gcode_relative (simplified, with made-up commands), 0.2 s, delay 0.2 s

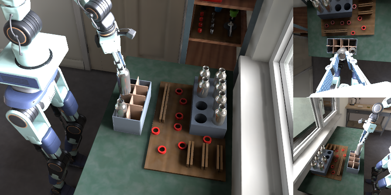R 403 -2 331, 17 15 -97, 30 -95 -10, 28. Base. Camera 669 -811 1101, -13 65 -75, 98 21 1

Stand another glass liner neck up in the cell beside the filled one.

G91 G1 X-0.8 Y-0.3 Z-3.2 A0.0 B0.0 C0.0 S19.9
